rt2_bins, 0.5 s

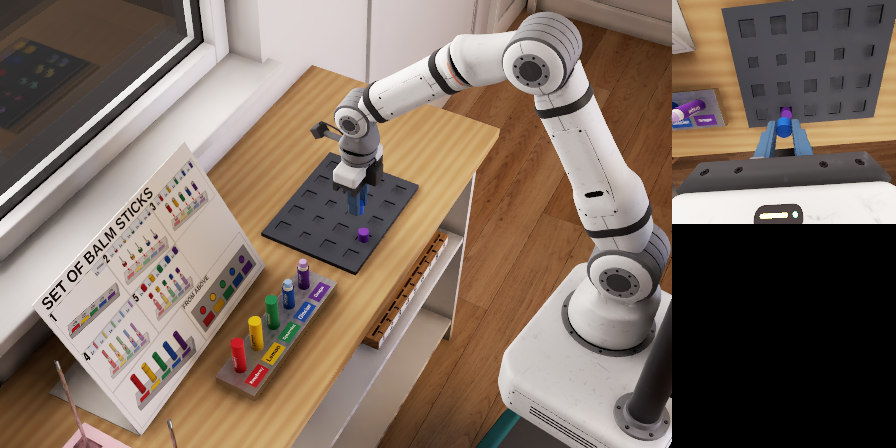R 554 95 903, -1 -1 -100, 16 -99 1, 21. Camera -201 1101 2148, 44 -54 -72, -78 -63 0

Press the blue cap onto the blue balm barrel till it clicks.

0 123 217 154 128 128 128 255
